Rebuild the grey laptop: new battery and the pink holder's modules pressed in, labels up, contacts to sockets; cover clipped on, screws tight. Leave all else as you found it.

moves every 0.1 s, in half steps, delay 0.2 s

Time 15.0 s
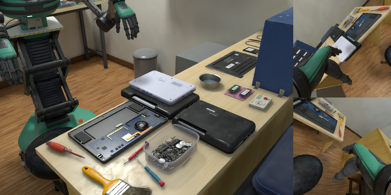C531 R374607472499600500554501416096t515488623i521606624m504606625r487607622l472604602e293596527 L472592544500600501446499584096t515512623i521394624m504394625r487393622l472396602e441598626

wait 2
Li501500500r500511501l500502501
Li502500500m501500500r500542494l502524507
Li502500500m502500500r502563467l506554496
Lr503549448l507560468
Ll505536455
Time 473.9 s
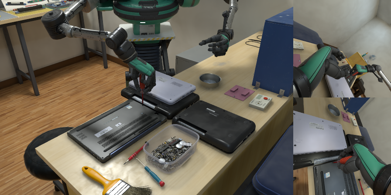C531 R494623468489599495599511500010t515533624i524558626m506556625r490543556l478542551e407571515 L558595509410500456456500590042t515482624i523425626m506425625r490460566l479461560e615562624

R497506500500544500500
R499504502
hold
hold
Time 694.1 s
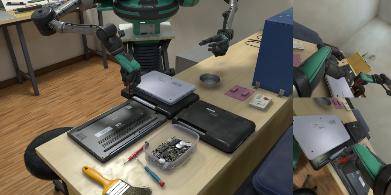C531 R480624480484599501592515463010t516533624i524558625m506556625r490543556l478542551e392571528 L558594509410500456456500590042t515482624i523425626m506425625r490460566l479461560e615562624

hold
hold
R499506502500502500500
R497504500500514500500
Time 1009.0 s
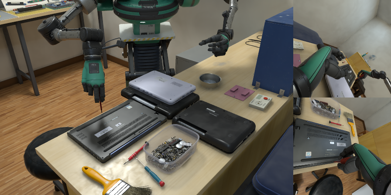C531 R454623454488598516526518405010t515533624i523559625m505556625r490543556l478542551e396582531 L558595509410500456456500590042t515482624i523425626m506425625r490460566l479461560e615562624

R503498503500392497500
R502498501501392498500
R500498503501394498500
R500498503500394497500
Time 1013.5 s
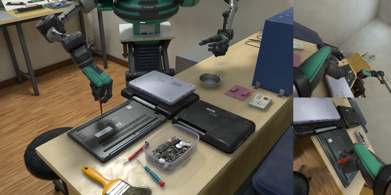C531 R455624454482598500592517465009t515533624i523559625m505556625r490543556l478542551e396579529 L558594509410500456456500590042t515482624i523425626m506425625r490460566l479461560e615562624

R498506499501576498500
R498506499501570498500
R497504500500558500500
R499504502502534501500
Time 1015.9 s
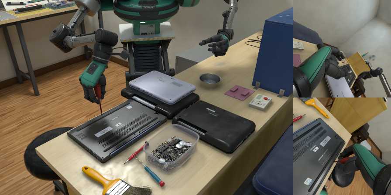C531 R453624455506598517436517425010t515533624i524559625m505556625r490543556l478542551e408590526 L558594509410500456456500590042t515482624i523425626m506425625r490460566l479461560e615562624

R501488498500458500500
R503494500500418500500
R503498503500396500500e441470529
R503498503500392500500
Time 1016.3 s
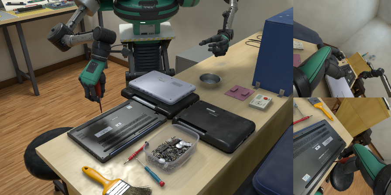C531 R453623454502598518452517414010t515533624i524559625m505556625r490543556l478542551e406589526 L558595508410500456456500590042t515482624i523425626m506425625r490460566l479461560e615562624

R504498501498394499500
R506500502500394497500
R505498504500392497500
R503498503500392497500
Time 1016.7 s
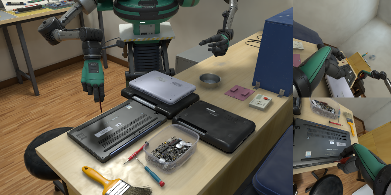C531 R454623455489598515526518405010t515533624i524559625m505556625r490543556l478542551e396583532 L558594509410500456456500590042t515482624i523425626m506425625r490460566l479461560e615562624

R502498501500394497500
R503498503500394500500
R503498503500394500500
R503498503501394498500
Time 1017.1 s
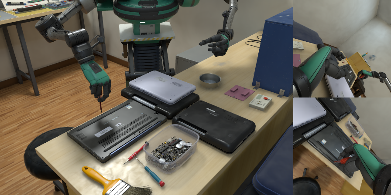C531 R454623455482598504585518450010t515533624i524559625m505556625r490543556l478542551e394580532 L558594509410500456456500590042t515482624i523425626m506425625r490460566l479461560e615562624

R500498503501392498500
R500500503500392500500
R500500503502394501500
R500500503502394501500
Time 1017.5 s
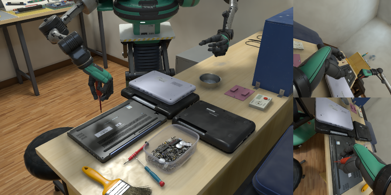C531 R455623455485598490595517525010t515533624i524559625m505556625r490543556l478542551e401579524 L558594508410500456456500590042t515482624i523425626m506425625r490460566l479461560e615562624

R499500502500394503500
R499502502500400503500e537464463
R497500500502436501500
hold
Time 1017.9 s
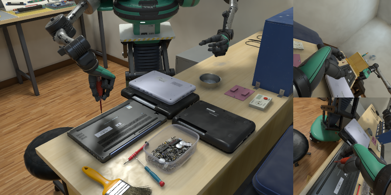C531 R455623455496598483551517584010t515533624i524559625m505556625r490543556l478542551e411576515 L558595508410500456456500590042t515482624i523425626m506425625r490460566l479461560e615562624

hold
hold
R500504500499500502500
R501508498
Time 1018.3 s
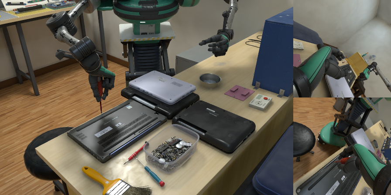C531 R455623455499599483535517592010t515533624i524559625m505556625r490543556l478542551e414572512 L558595508410500456456500590042t515482624i523425626m506425625r490460566l479461560e615562624

hold
R500502500
hold
hold
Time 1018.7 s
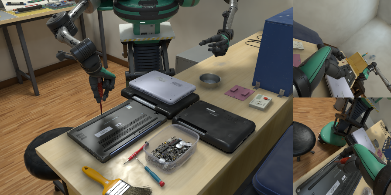C531 R455624455498598482534517592010t515533624i524559625m505556625r490543556l478542551e414573512 L558595508410500456456500590042t515482624i523425626m506425625r490460566l479461560e615562624

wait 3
R500500500500508500500
R500502500500522500500
R500504500500540500500
R500504500500554500500
R501504498501566498500
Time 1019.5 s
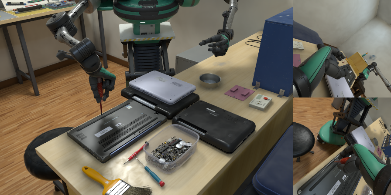C531 R455624455497598482541517590010t515533624i524559625m505556625r490543556l478542551e413573513 L558595508410500456456500590042t515482624i523425626m506425625r490460566l479461560e615562624

R500504497501576498500
R498504499500582500500
R500504500500582500500
R498504499501574498500
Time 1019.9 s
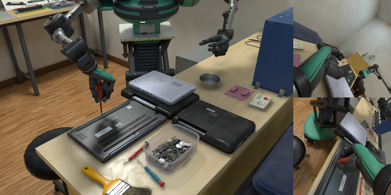C531 R455624455489598486577517562010t515533624i524559625m505556625r490543556l478542551e408576517 L558595509410500456456500590042t515482624i523425626m506425625r490460566l479461560e615562624

R498504499501564498500
R500504500500546500500
hold
hold
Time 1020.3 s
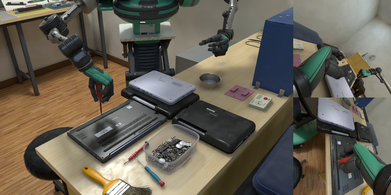C531 R455624454484598493597517514010t515533624i524559625m505556625r490543556l478542551e401578523 L558594509410500456456500590042t515482624i523425626m506425625r490460566l479461560e615562624

hold
R499506502501510498500
R498506499501524498500
R498506499500540500500
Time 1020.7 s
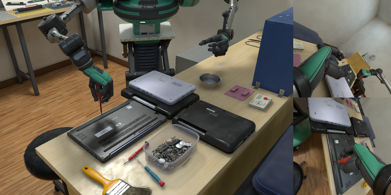C531 R455624454483598494598518505010t515533624i523559625m505556625r490543556l478542551e399578525 L558595509410500456456500590042t515482624i523425626m506425625r490460566l479461560e615562624

R500504497502556501500
R500504497502568501500
R498506496500574500500
R498506499500578500500
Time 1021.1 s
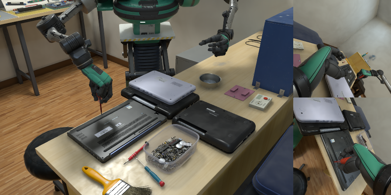C531 R455624454482598499596518478010t515533624i524559625m505556625r490543556l478542551e397578528 L558594509410500456456500590042t515482624i523425626m506425625r490460566l479461560e615562624

R497506497501578498500
R498506499501572498500
R498504499500564500500
R498504499500546500500t503516494
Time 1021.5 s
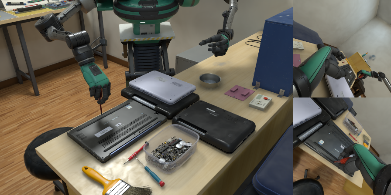C531 R454624454484598509570518431009t515533624i523559625m505556625r490543556l478542551e394579531 L558594509410500456456500590042t515482624i523425626m506425625r490460566l479461560e615562624

R500506500500524500500
hold
hold
hold
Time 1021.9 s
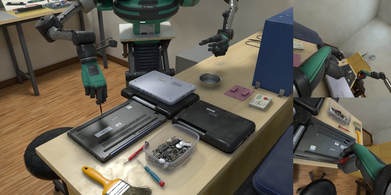C531 R454624454489598514543517412010t515533624i523558625m505556625r490543556l478542551e394580532 L558594509410500456456500590042t515482624i523425626m506425625r490460566l479461560e615562624

R499504502500506500500
R499504502500522500500
R499506502500538500500
R499506502500552500500
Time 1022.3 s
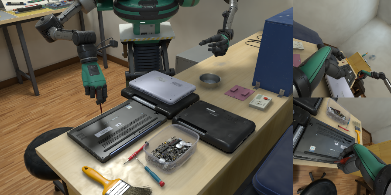C531 R454624454489598514541517411010t515533624i523558625m505556625r490543556l478542551e394580532 L558594509410500456456500590042t515482624i523425626m506425625r490460566l479461560e615562624

R497506500502566501500
R497506500502576501500
R496504502500580500500
R496504502500580500500
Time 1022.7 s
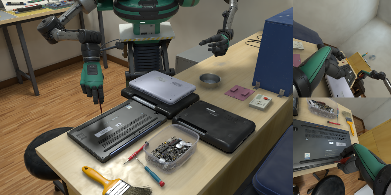C531 R453624454494598517507517402010t515533624i523558625m505556625r490543556l478542551e396582531 L558594509410500456456500590042t515482624i523425626m506425625r490460566l479461560e615562624

R497506503502576501500
R497506503502566501500
R499506502502546501500
hold
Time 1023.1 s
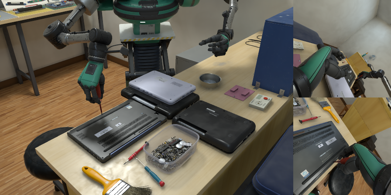C531 R453624454505598517453517413010t515533624i523558625m505556625r490543556l478542551e403587528 L558594509410500456456500590042t515482624i523425626m506425625r490460566l479461560e615562624

hold
R502506501500500500500
hold
hold
R500496500
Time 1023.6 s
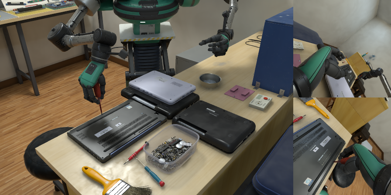C531 R453624454508598516437517425010t515533624i523558625m505556625r490543556l478542551e407588526 L558594509410500456456500590042t515482624i523425626m506425625r490460566l479461560e615562624

R500488500502492501500
R503488500499458502500
R506492499499418502500
R504498501500398500500
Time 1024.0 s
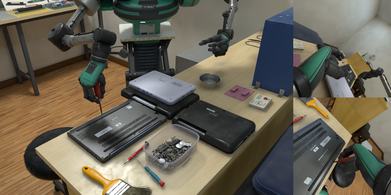C531 R453624454507598517438518424010t515533624i523559625m505556625r490543556l478542551e407588526 L558595508410500456456500590042t515482624i523425626m506425625r490460566l479461560e615562624

R504498501500394500500e450468524
R504500501500392500500
R507498501500392500500
R506498502498394499500
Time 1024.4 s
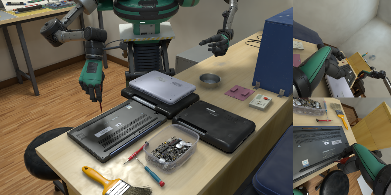C531 R454623454495598518498518402010t515533624i523559625m505556625r490543556l478542551e397583531 L558594509410500456456500590042t515482624i523425626m506425625r490460566l479461560e615562624

R503498503500394497500
R503498503500394497500
R503498503500392497500
R505500504498392499500
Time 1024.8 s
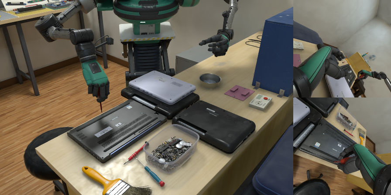C531 R454623455484598510567518428010t515533624i523559625m505556625r490543556l478542551e393579532 L558594509410500456456500590042t515482624i523425626m506425625r490460566l479461560e615562624

R505498504500394500500
R502498504500394500500t501516495
R499498504501394498500
R497500503501394498500
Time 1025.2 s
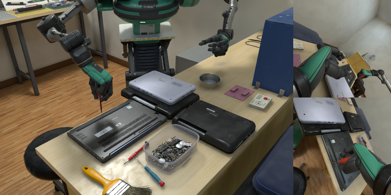C531 R455623455482598496598518496010t515533624i523559625m505556625r490543556l478542551e398579526 L558595508410500456456500590042t515482624i523425626m506425625r490460566l479461560e615562624

R499500502500394500500
R499500502502394501500
R497500503502402501500e539466462
R499500502502436501500
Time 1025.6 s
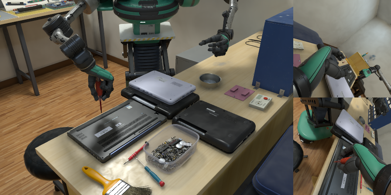C531 R455623455492598485573516566010t515533624i523558625m505556625r490543556l478542551e408577517 L558594508410500456456500590042t515482624i523425626m506425625r490460566l479461560e615562624

hold
hold
hold
R498500499
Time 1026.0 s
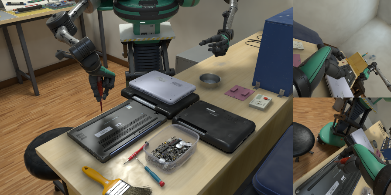C531 R455623455499599484535516592010t515533624i523558625m505556625r490543556l478542551e414572512 L558595508410500456456500590042t515482624i523425626m506425625r490460566l479461560e615562624

R497502497499500502500
R497506497
R498506499
hold
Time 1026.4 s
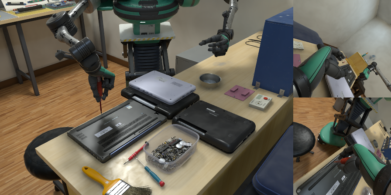C531 R455624455499599483535516592010t515533624i523558625m505556625r490543556l478542551e414572512 L558595508410500456456500590042t515482624i523425626m506425625r490460566l479461560e615562624

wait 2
R502500501
hold
R500500503
R500500503
hold
